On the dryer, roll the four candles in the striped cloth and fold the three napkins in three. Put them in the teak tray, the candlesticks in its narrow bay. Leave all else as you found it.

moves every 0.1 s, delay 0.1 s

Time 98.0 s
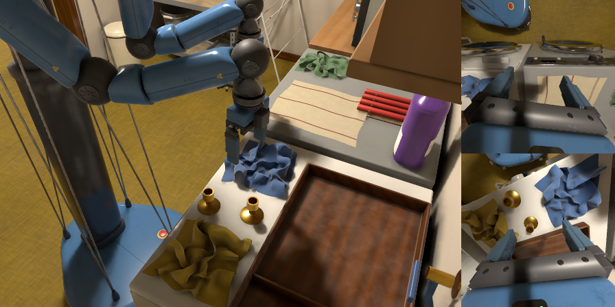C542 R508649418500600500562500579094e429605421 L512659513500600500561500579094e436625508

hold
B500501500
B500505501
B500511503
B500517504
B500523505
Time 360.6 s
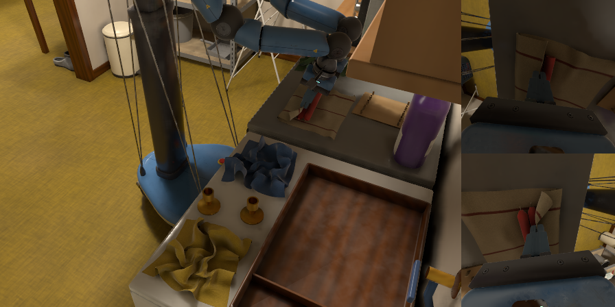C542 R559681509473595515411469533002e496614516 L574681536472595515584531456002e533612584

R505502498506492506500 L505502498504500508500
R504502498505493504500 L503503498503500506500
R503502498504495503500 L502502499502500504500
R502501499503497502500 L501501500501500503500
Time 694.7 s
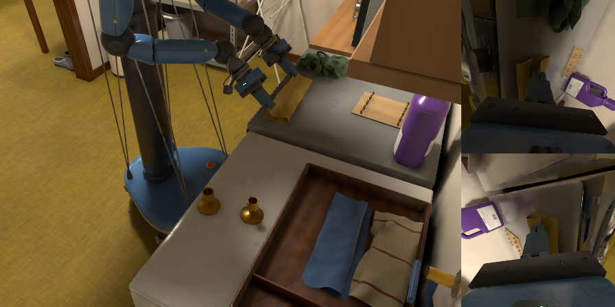C542 R532682506566566466441575531002e416627517 L558683558566566465559425470002e464626633

R496506502 L496505502
R497504501499500499500 L498503501500500499500
hold
hold
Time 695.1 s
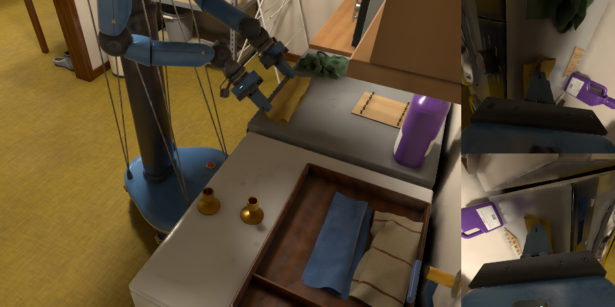C542 R531685507568564465443577530002e414627516 L557685559568564465557424470002e463625634

hold
R500498500500500500524 L499498501500500500524
R500497500 L498497501
R499496500 L498497501
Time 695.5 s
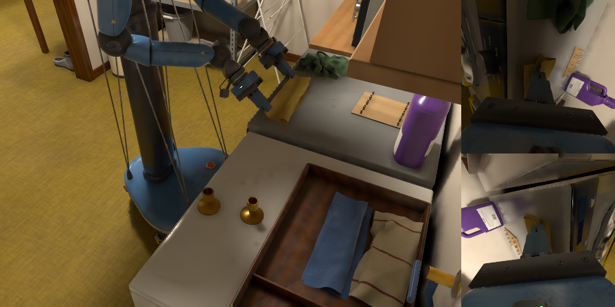C542 R531685507568564465443577529002e414627516 L556685559568564465557423470002e463625634

R499496500 L499497501
hold
L500499500
hold
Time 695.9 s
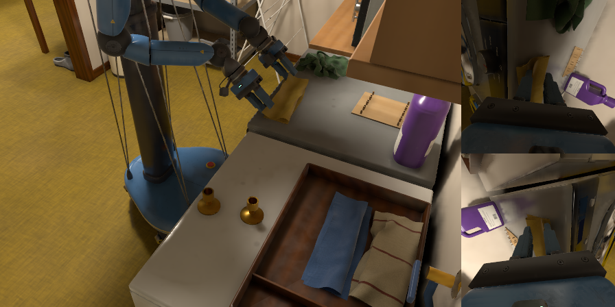C542 R530684507568564465443577529026e414627516 L556684559568564465557424470026e462625635

hold
R499500501 L498499501
R497499502500500501500 L496499502
R495499503 L494499503500500501500
R493499503501500501500 L493499504
R492499504501500502500 L491499504501500502500
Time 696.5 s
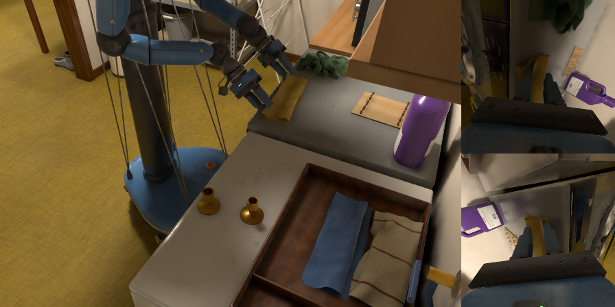C542 R529683508568565465442576529026e413627515 L555683560568565465558424470026e462624636

R492499505501500502500 L491499504502500503500
R493499504502500503500 L492499504501500503500
R493499503 L493499504501500502500
R495499502501500502500 L495499503501500502500
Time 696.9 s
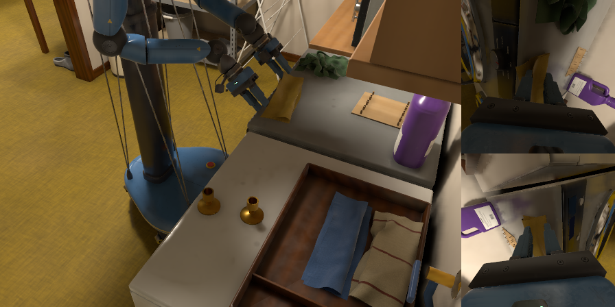C542 R526683510565568466440573531026e411626515 L551683562565568466560426469026e460623639

R497499502
L499500501
R499500500
hold
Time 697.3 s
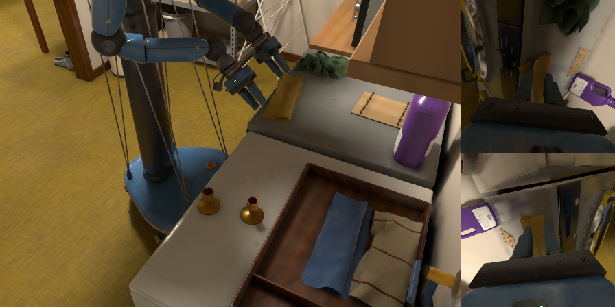C542 R524683511564569467438572532026e410626514 L549683563564569467561428468026e459623639

R500500500
R500500500500500500540 L500500500501500501500
R501500500501500502540 L500500500501500502500
R501500501502500503540 L500500500502500504500
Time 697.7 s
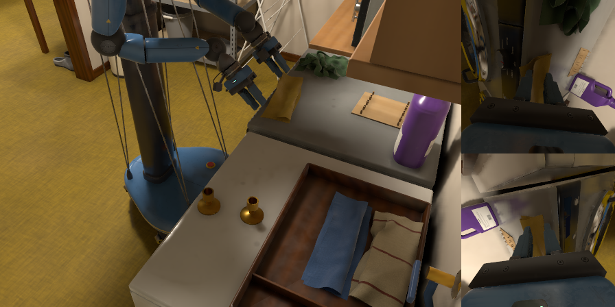C542 R524683511564570467438572532027e410626514 L549683563563570467562429468026e460623639

R501501501502501504540 L500500500504500507500
R501501500502501506532 L501500499505500509500
R501501501503500506500 L501500499505500510500
R501501501504500506500 L500500500505500510500
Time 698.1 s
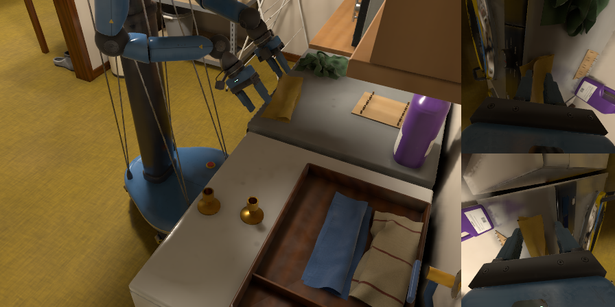C542 R524683511558575469433566535068e412627515 L549683562555578471569438464026e461624636

R501502501504500507500 L500500500505500510500
R501502501504500507500 L500501500505500511500
R501502501503500507500 L501501500506500511500
R501501501503500507500 L501500500506500510500
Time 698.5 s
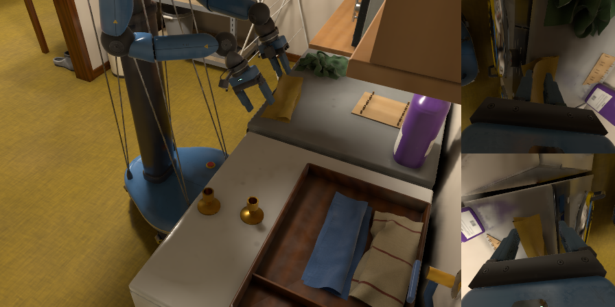C542 R525684511550582474427557538080e416627517 L550683563542588478578453460026e465626630

R501501501503500506500 L500500500505500509500
R501500501503500505500 L500501500504500508500
R500501501502500504500 L500500500503500506500
R500500501501500503500 L500499500502500504500
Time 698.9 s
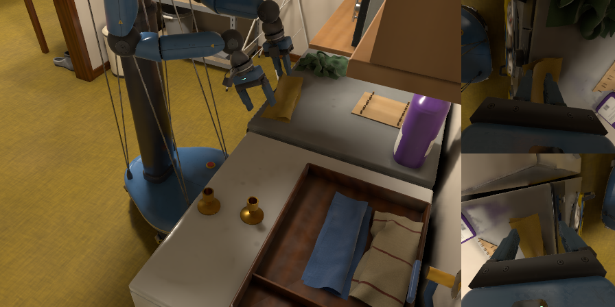C542 R525685512543587477422548540080e420628518 L550684562530594484583466456026e471628624

hold
R500500500
L500500500
hold
hold
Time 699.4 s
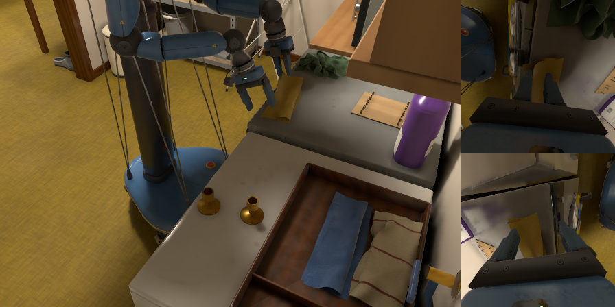C542 R525685512541588478421547541080e422628518 L550684563528595486584469456026e473628623

hold
R501502500 L500498500
R501505500501500500500 L500497500
R501508501501500501500 L500496500
R501510501501500502500 L500494500499500499500
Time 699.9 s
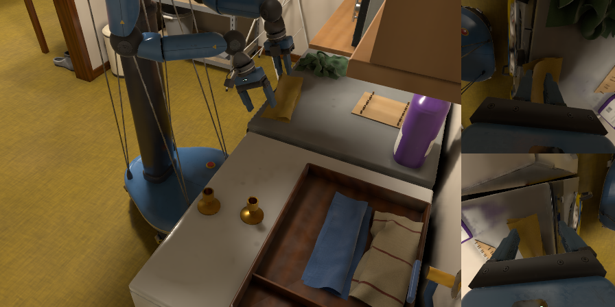C542 R526686512541589479421546541080e422628518 L550683563528595486584469456026e473628623

R502511501501500502500 L500493500
R502511501 L499494501500500499500
R502510501501500501500 L499494501500500499500
R502509501501500502500 L499495500499500499500
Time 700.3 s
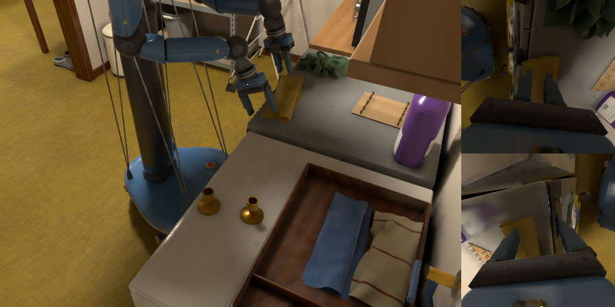C542 R527691513539590480420544541080e424629518 L550680563529594485584467456026e472628624

R501507501 L500496500
R500504501 L500497500
R500502500
R500501500
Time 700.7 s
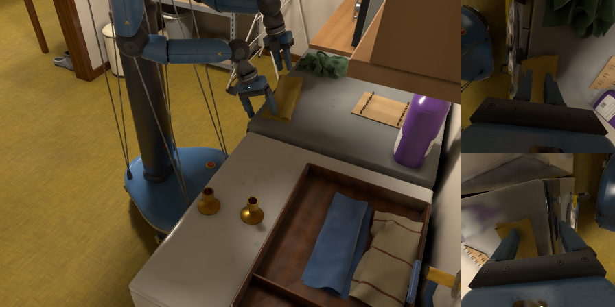C542 R527694513538590480420543542080e426629518 L549678563530594484583466457026e471628624

hold
hold
L498501502500500499540
L495503503499500498540
L493506504499500497540
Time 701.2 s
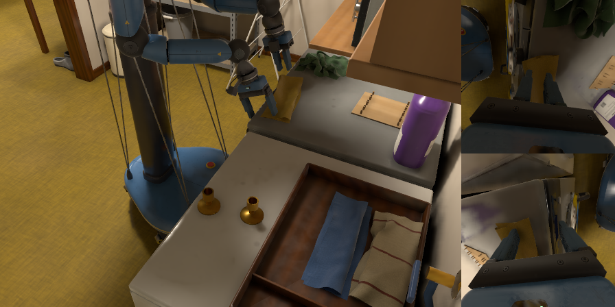C542 R527694513538590480420543542080e426629518 L549679563531594484583465457026e471628625

L492508505498500496540
L494510504498500497540
L497511502499500498540
L499513501499500498500
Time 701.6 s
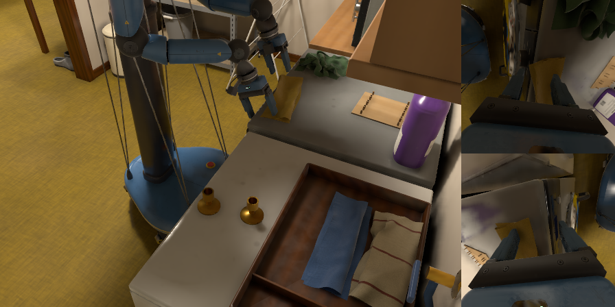C542 R527694513538590480420543542081e426629518 L546683565535592482581460457061e466627629

L499515501
L499516501499500499500
L500515500
L500513500
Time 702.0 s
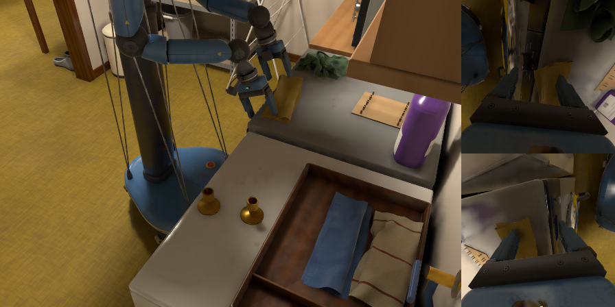C542 R527694513538590480420543542080e426629518 L546689565537591480581458458080e465626630

L500510500
L500507500
L500505500
L500503500
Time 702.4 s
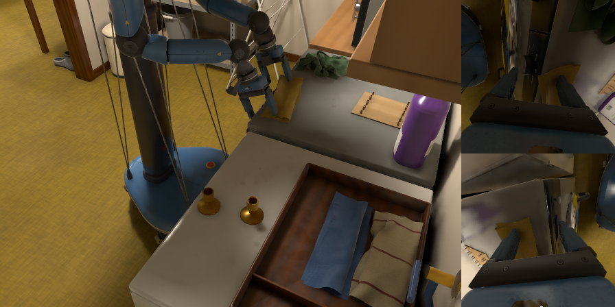C542 R527694513538590480420543542080e426629518 L546694565537591480581458458080e466626630

hold
L499501500500500500500
hold
hold
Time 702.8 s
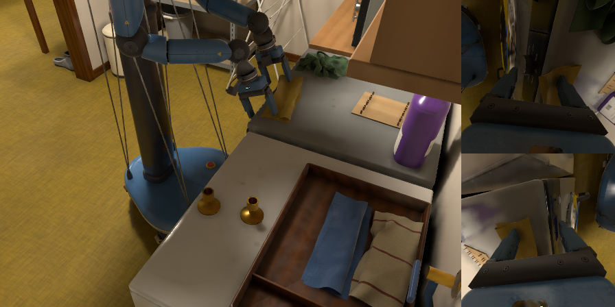C542 R527694513538590480420543542081e426629518 L546694565538590480580457458080e466626630

R498501501
R496501502 L499501501
R493501503 L498501501
R491501504 L498501501
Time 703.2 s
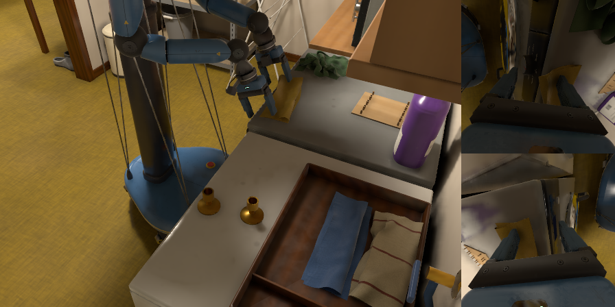C542 R526694513538590480420543542081e425629518 L546694565538590480580457458080e465626630

R490501504 L497501502
R490501505
R490501505 L498501501
R490501504 L498501501
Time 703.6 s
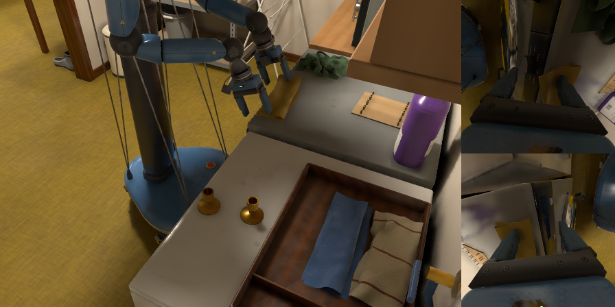C542 R522694515538590480420543542081e422628518 L545694566538590480580457458080e465626631

R490501504 L497501501
R491501504
R494501503 L498501501
R496501502
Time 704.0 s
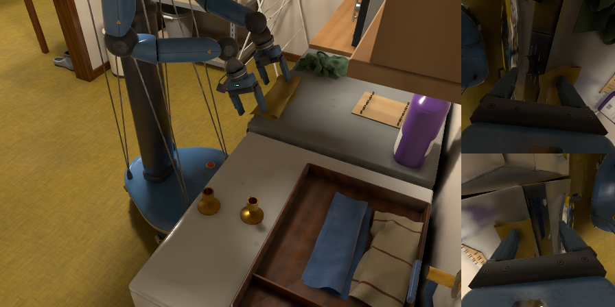C542 R518694517538590480420543542081e418628517 L544694566538590480580457458080e464626631

hold
hold
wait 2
R498501500 L498501501
R498501501 L496501502
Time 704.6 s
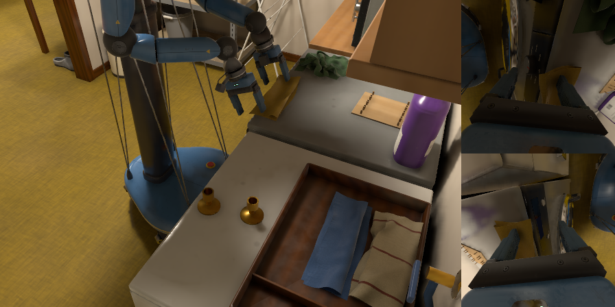C542 R518694517538590480420543542081e418628517 L544694566538590480580457458080e464626632

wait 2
R499501500
hold
R499500500 L500500501
R499496500500500500500 L499496501500500499500
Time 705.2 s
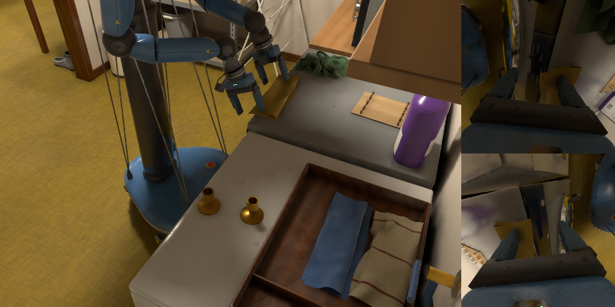C542 R517694518538590480420543542081e417628516 L543694567538590480580457458080e464626632

R499492499499500498500 L499492500499500498500
R499489499499500497500 L500489500498500497500
R499489499499500497500 L500489500499500497500
R499493500
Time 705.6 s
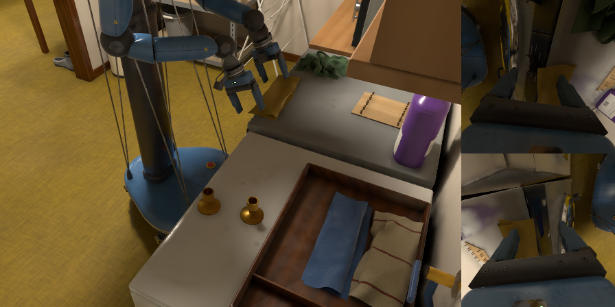C542 R517691517540589479421545541080e415627516 L543691567540589479579454459080e462625634

L500498500
hold
hold
R501500500498500498492 L499500500498500498492
